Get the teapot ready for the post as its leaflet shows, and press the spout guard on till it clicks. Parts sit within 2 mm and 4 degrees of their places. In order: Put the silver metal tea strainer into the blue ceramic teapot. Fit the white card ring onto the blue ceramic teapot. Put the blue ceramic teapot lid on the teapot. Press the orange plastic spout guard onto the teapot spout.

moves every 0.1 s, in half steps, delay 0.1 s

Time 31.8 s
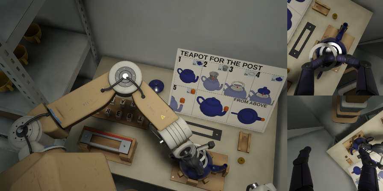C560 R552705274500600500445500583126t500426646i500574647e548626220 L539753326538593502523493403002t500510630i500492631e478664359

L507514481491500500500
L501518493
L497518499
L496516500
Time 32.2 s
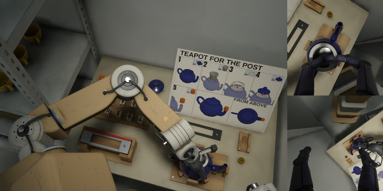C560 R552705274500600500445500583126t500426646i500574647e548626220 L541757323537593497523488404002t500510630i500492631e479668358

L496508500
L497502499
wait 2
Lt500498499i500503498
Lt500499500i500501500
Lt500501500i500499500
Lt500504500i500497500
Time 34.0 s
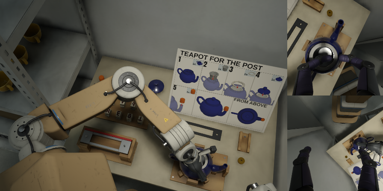C560 R552705274500600500445500583126t500426646i500574647e548626220 L541759323538593497523488404016t500517630i500484631e479670358

L492448506524498505500t500515501i500485500
L479424522520494504500
L464416547508490503500
L445436577501486502500
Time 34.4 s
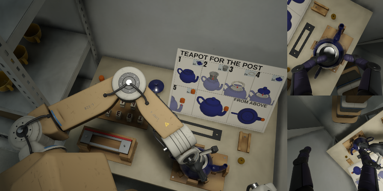C560 R552705273500600500445500583126t500426646i500574647e548626220 L539750325536593508525499403042t500530631i500472631e480662355

L430460599501484502500
L425488606501484502500t500500499
L425504606501484502500
L429514611500484500500
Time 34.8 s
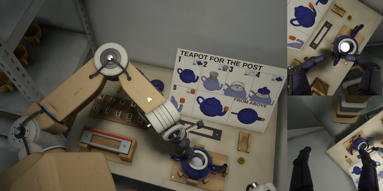C560 R552705274500600500445500583126t500426646i500574647e548626220 L527741343534593512535499406046t500532631i500469631e468655369

L435520610500484500500
L443524613500484500500
L450526614502484499500
L458528617502484499500
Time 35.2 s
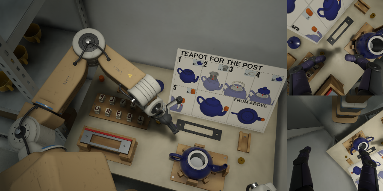C560 R552705274500600500445500583126t500426646i500574647e548626220 L513746367533593516546499411046t500532630i500469631e450659385

L467530618502484499500
L478532617503484497500
L483536619503484497500
L487540618505484496500
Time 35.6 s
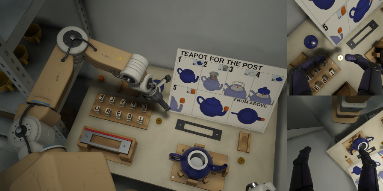C560 R552705274500600500445500583126t500426646i500574647e548626220 L506753393532593520556499417046t500532630i500469631e436665391

L489544617505484496500
L491548603505486496500e510530498
L495550586505486496500
L499544555505490496500
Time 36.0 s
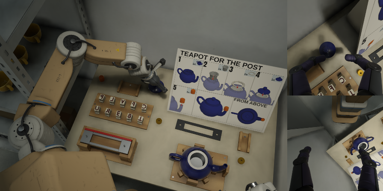C560 R552704274500600500445500583126t500426646i500574647e548626220 L504763418531592525565499424046t500532630i500469631e434672392

L499538527503494497500
L501520508
L501506497502498499500
L500496496
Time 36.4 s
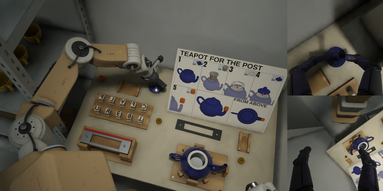C560 R552705274500600500445500583126t500426646i500574647e548625220 L503771427531591528568499427046t500532630i500469631e437678391

hold
hold
hold
L500496496
L501496493
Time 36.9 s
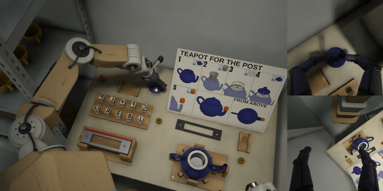C560 R552705274500600500445500583126t500426646i500574647e548625220 L503771427531591529569500427046t500532630i500469631e437678391

hold
hold
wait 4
L498504495t500490500i500512500
L494514492t500489500
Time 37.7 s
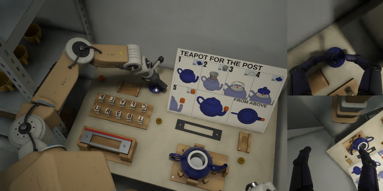C560 R552705274500600500445500583126t500426646i500574647e548625220 L504771426531591529569500427045t500532630i500469631e437678391

L494522492t500487500i500513500
L498526495t500491500i500506500
L499522498t500494500i500506500
L498516496t500505499i500504498
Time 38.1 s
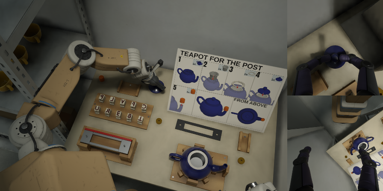C560 R552704274500600500445500583126t500426646i500574647e548625220 L503777425531591529569500428018t500517630i500482631e438680391

L498508496t500504498i500507496
Lt500500498i500509496
Lt500495498
Lt500494498i500506499
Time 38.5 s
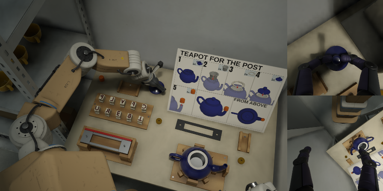C560 R552705274500600500445500583126t500426646i500574647e548625220 L503779425531591529569500427016t500520629i500487629e439682390

Lt500493498i500507498
Li500508497
Lt500493497i500510496
Lt500492497i500511496
Lt500492496i500512495
Lt500493497i500511495
L498484496t500494497i500509496
L498462495502498499500t500495498i500508497
L496434482502492499500i500507497
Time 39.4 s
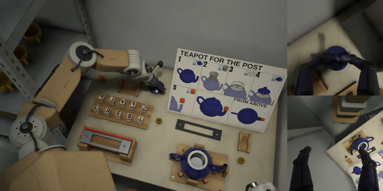C560 R552705274500600500445500583126t500426646i500574647e548625220 L503777425531591529569500428015t500519629i500487630e438682390

L491412460500480500500t500496498
L485416432498476501500i500506497
L481434403500476500500
L490450384501480502500t500496499
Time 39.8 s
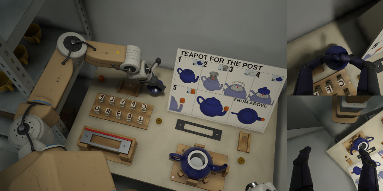C560 R552704274500600500445500583126t500426646i500574647e548625220 L501761415527590533578499437016t500519630i500487631e433673392

L506460377499484503500t500497499
L525464375e585474470
L537464378t500496498e599458456
L542466378501502502500i500505498e605442440
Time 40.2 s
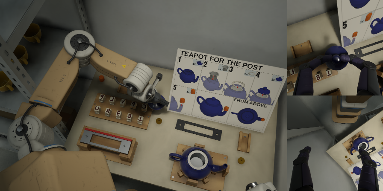C560 R552704274500600499445500583126t500426646i500574647e548625220 L503753390524590535583499444016t500520630i500487631e442667390

L545466381501508502500e600442429
L549464384499514503500e586446424
L552466387498520501500e574464425
L554472386498526501500
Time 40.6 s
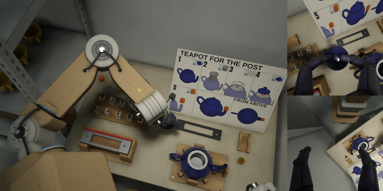C560 R552705274500600500445500583126t500426646i500574647e548625220 L513747366526590534579500438016t500519630i500486631e462656376

L555476388498532501500
L551486394500536500500
L547498400500538500500
L535514421499534498500
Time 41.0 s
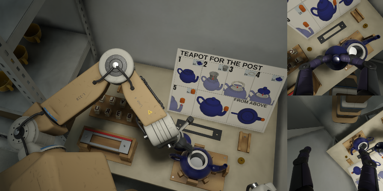C560 R552705274500600500445500583126t500426646i500574647e548625220 L525743342533591527562501421016t500519630i500486631e474652361

L519524454499526498500
L508524479499518498500
hold
hold
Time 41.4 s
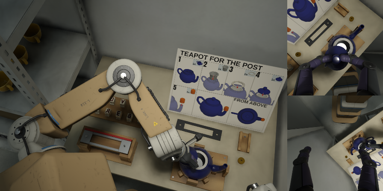C560 R552705274500600500445500583126t500426646i500574647e548625220 L530748333537591521548500412016t500519630i500486631e479656356

hold
hold
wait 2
L495498504
hold
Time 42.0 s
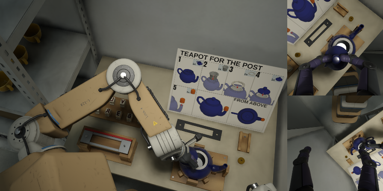C560 R552705274500600500445500583126t500426646i500574647e548625220 L530748333537590520548500412016t500519630i500486631e478657356

hold
L497498499
hold
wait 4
L518498496
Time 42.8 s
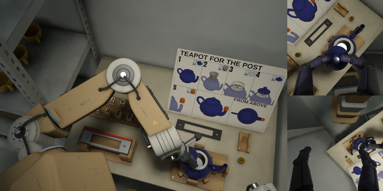C560 R552705274500600500445500583126t500426646i500574647e548625220 L530748334537590520548500412016t500519630i500486631e478657357

L538500492
L546506490
L540510491
L524516494
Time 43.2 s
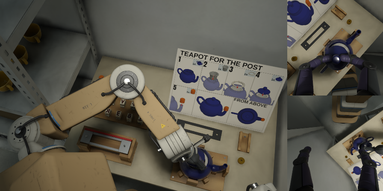C560 R552705274500600500445500583126t500426646i500574647e548625220 L537750332537591521548500412016t500519630i500486631e481658353

L505518498
L497518499
L496516502
hold
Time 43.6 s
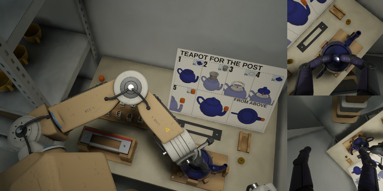C560 R552705274500600500445500583126t500426646i500574647e548625220 L540754332537590521548500412016t500519630i500486631e482662351

L497502499
hold
hold
hold
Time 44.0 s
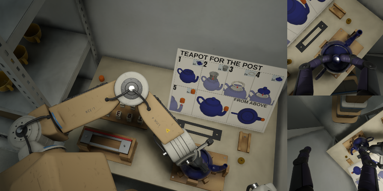C560 R552705274500600500445500583126t500426646i500574647e548625220 L540755332537590521548500412016t500519630i500486631e482663351

L500496500
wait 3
Lt500498499i500503498
Lt500499500i500501500
Lt500502500i500498500
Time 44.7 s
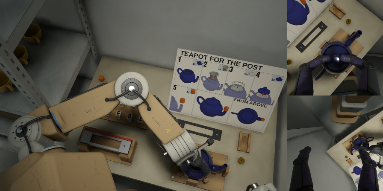C560 R552705274500600500445500583126t500426646i500574647e548625220 L540755332537590520548500412016t500520630i500486631e483663351

Lt500505500i500496500
Lt500510501i500488499
Lt500507500
Lt500501499i500493499
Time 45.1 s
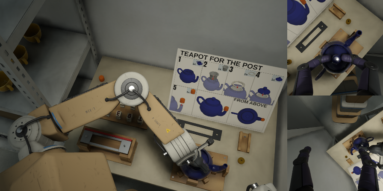C560 R552705274500600500445500583126t500426646i500574647e548625220 L540755332537590520548500412027t500525631i500481631e483663351

Li500498500
hold
Lt500499500
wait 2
L495474502500498500500t500507500i500493500
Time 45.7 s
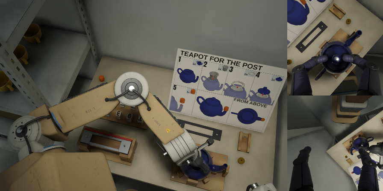C560 R552705274500600500445500583126t500426646i500574647e548625220 L540755332537590520548500412034t500526630i500475631e483663351

L487450510498494501500
L466438537497478503500
L445444564495462509500
L428468585493452510500e465472549
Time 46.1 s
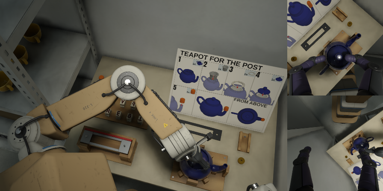C560 R552705274500600500445500583126t500426646i500574647e548625220 L537747335535591522554500416047t500532630i500469631e480658354

L418496596494448507500e459474551
L413518600496448506500e458490554
L413528600496448506500e456510559
L414532598495448504500e453522561
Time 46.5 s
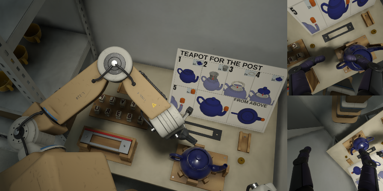C560 R552705274500600500445500583126t500426646i500574647e548625220 L521745354522593528580499440048t500533630i500468631e472652365

L414534596497448503500
L413532594501448502500
L414530591503450501500
L409528591503450501500
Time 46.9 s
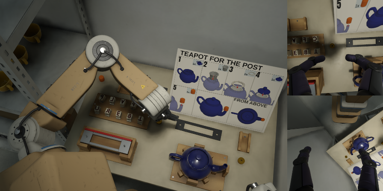C560 R552705274500600500445500583126t500426646i500574647e548626220 L503752375509594532596500474048t500533630i500468631e461657377

L411524590504450500500
L407524590507450501500e445518533
L406522588509450500500e449518527
L408518587510450502500e455520522
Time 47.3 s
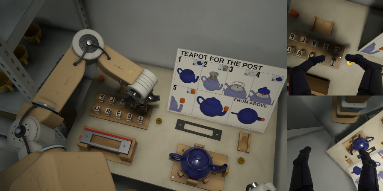C560 R552704274500600500445500583126t500426646i500574647e548625220 L484759395496594535599500510048t500533630i500468631e448662386

L405518586511450504500
L405516586513450505500
L406516584514450507500
L406518584516450511500
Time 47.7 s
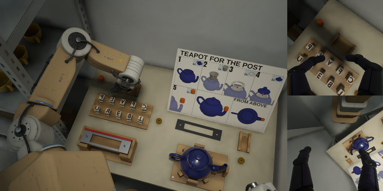C560 R552705274500600500445500583126t500426646i500574647e549625220 L464763414480591537589500546048t500533630i500468631e437666391

L405524582515450513500
L415528575515454513500
L426532566515458513500
L451534546511470510500e538570483
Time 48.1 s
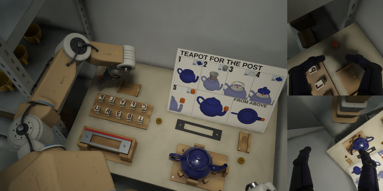C560 R552705274500600500445500583126t500426646i500574647e549625220 L444769432459585535566501575048t500533630i500468631e436674392

L474534525508480507500e538570477
L490520507504490505500e529546481
hold
hold
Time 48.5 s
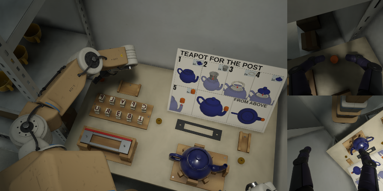C560 R552705274500600500445500583126t500426646i500574647e548625219 L436776439448580531552501585048t500533630i500468631e443686388

hold
hold
hold
L499496494
L500496491
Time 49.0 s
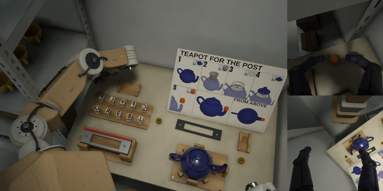C560 R552704274500600500445500583126t500426646i500574647e548625220 L436776439448580531552500585048t500533630i500468631e443686388

L501494493
hold
hold
hold
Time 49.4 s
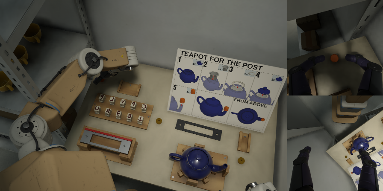C560 R552705274500600500445500583126t500426646i500574647e548626220 L436776438448580531552500585048t500533630i500468631e443686388

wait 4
L496496495
hold
hold
hold
L496504495t500488501i500512500
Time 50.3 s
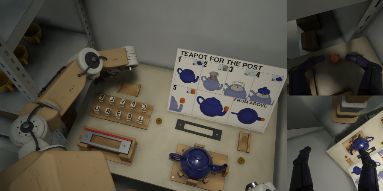C560 R552705274500600500445500583126t500426646i500574647e548626220 L436776438449580531552500585048t500533630i500468631e442686388

L493516494502500499500
L493524494t500489500i500512500
L498526496t500491500i500507500
L500522496i500505500
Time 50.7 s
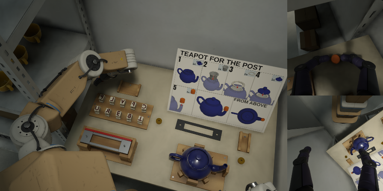C560 R552704274500600500445500583126t500426646i500574647e548626220 L435780438449580532552500585024t500520630i500480631e442688388

L500518496t500498500
L498510495t500503498i500509496
Lt500497495i500517491
Lt500490492i500523486
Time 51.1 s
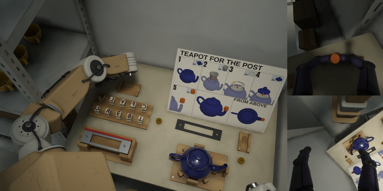C560 R552705274500600500445500583126t500426646i500574647e548625220 L435783438449580532552500585020t500520630i500483630e444692386

Lt500488493i500519488
Lt500485493i500521489
Lt500486494
Li500520489
Lt500488494i500520489
L500496496t500489494i500519490
L507478492t500489495i500518491
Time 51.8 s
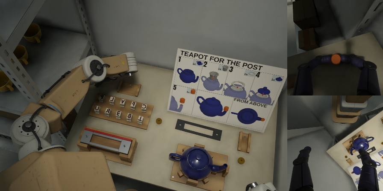C560 R552705274500600500445500583126t500426646i500574647e548626220 L435783438449580532552500585018t500520629i500485630e444692386

L519458485500506500500t500490495i500517491e490470511
L544444471500524500500
L568442456500544500500i500516492
L591446444500556500500t500491496i500515492
